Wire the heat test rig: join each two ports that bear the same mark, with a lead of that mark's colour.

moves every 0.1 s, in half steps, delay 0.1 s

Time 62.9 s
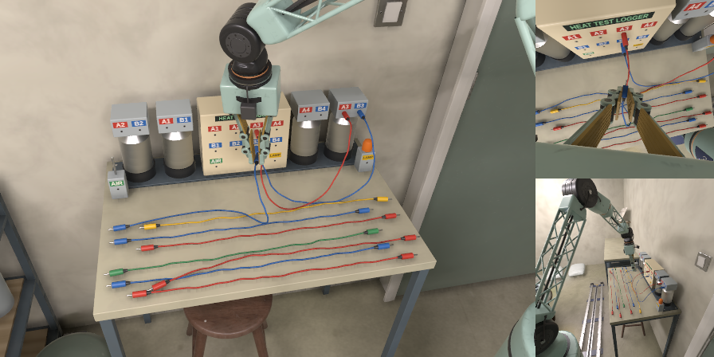C540 R502669473507598520600495492012e585526408

R465566572504466508500
R475546572502472508500
R483526566502478508500
R492510550
R494506534504496504500
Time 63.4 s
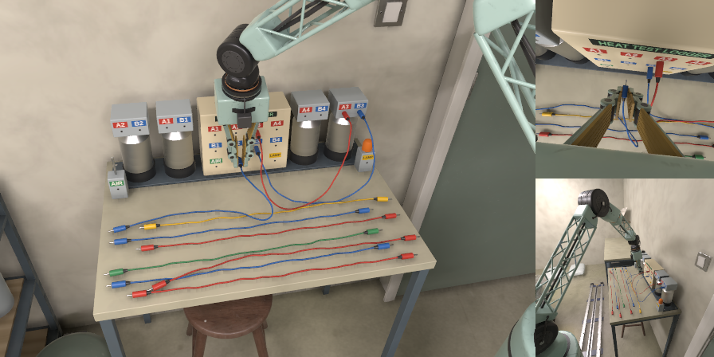C540 R493683490497598521598499520012e578536419

R498500516
R500502506502500500500
R500500502
hold
hold
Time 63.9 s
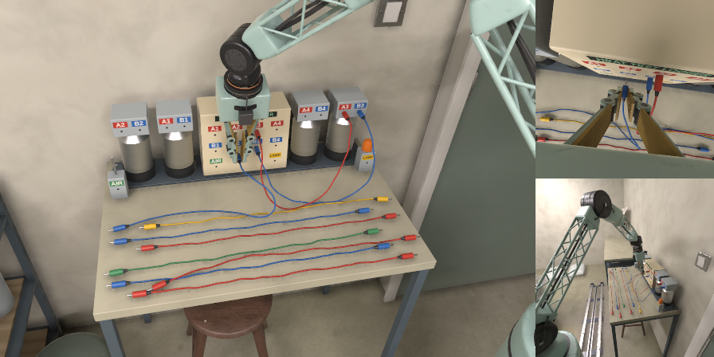C540 R492684494495597522598500522012e578537421

hold
hold
hold
R498500506
R498500514
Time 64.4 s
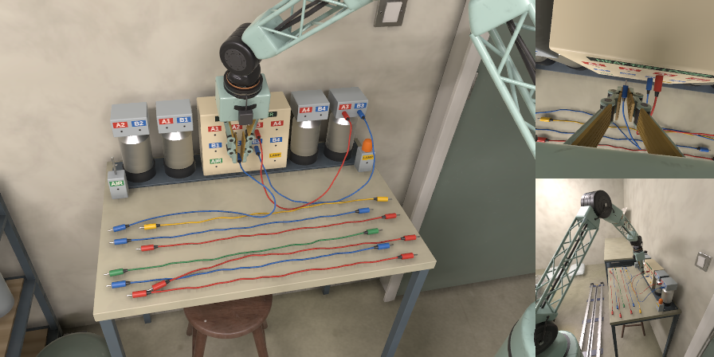C540 R492684495495597522598500522012e578537421

R498500516
R498502514
R496500510
R498500508
hold
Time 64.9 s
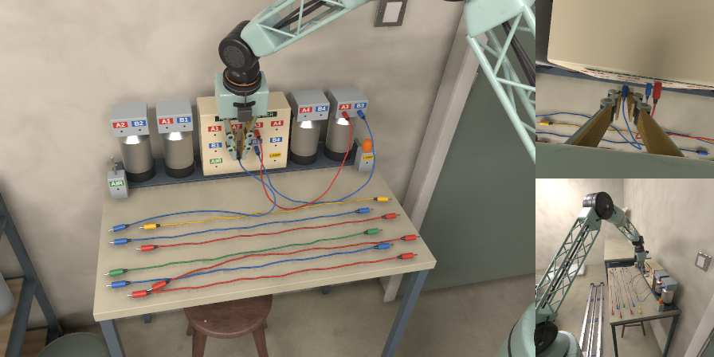C540 R491684498495598522598500522012e577538424

hold
hold
hold
R498500510
R496500518
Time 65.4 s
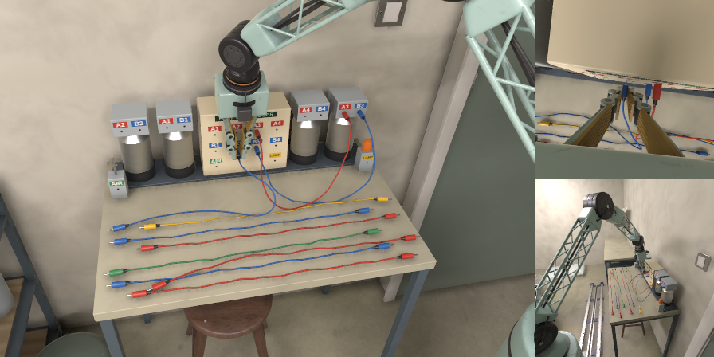C540 R491684498495598522598500522012e577539424

R494500524
R494500526
R494500524
hold
R498500506
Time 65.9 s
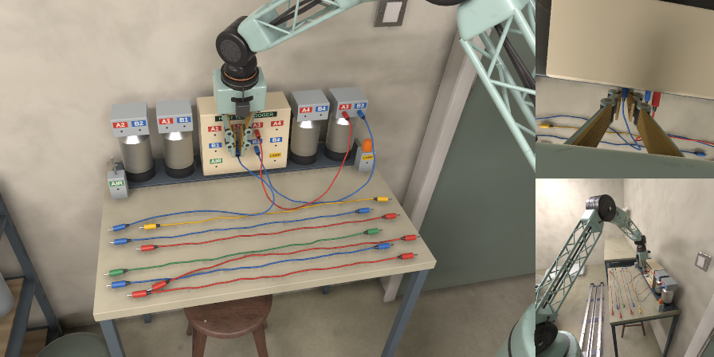C540 R490684501496598519598500522012e576541427

R500500500
R500500500
hold
R500500502
hold
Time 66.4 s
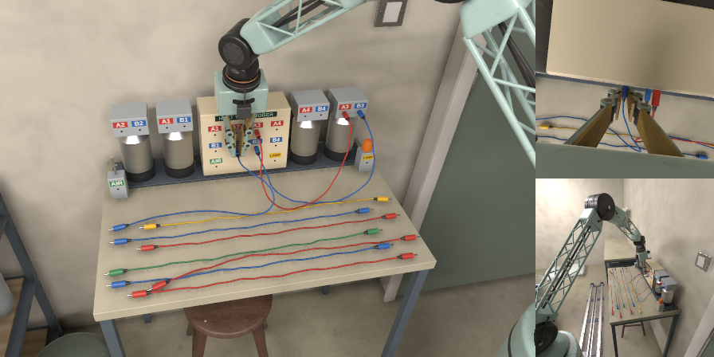C540 R490684501495598521598500522012e577540425

R500500502500500500511
R500500502500500500500
hold
hold
R500496498
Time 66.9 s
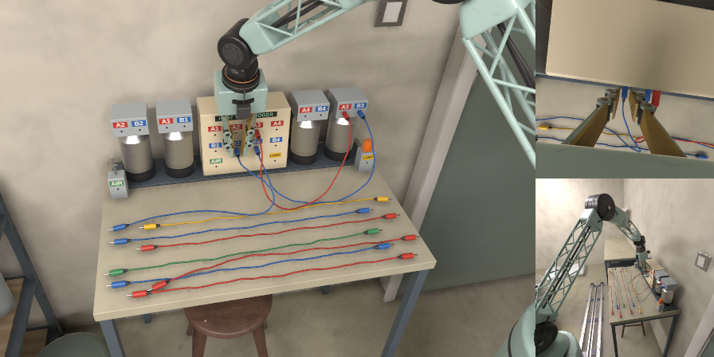C540 R490684501495597522598500522024e577540425

R500486496
R500472492
R494456484500490500500
R486448474500480500500
R470450462500470500500
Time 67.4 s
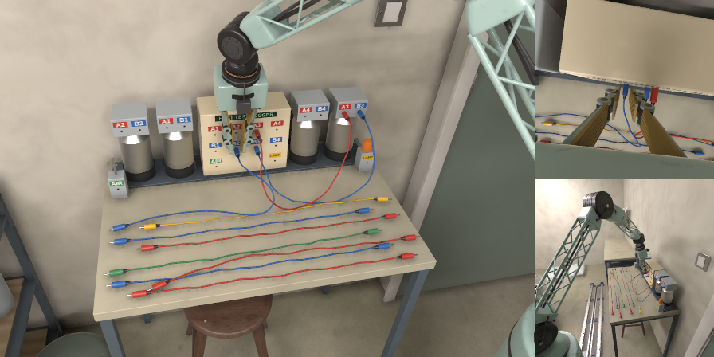C540 R490679499494597522597500525023e579537423

R454458454500464500500
R442474450498462500500
R440488454498462500500
R440500456498462500500
R440506456500462500500
